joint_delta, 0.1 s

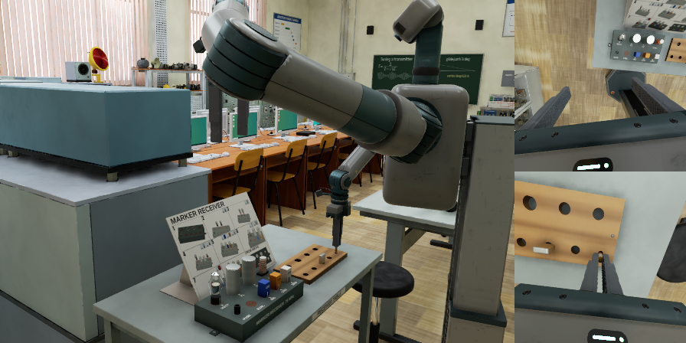R joints 68 78 -118 122 -126 53 -108, 337 -450 63, 0 0 -100, -24 -97 0, 8. L joints 120 57 -88 119 119 -106 66, 455 298 580, 0 0 -100, 0 -100 0, 128. Torso joints 865. Base. Camera 28 1200 709, 36 -91 -21, -93 -37 2

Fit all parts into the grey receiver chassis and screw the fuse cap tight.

R552519527571543581506492 L499500500500499501499500 B500500500
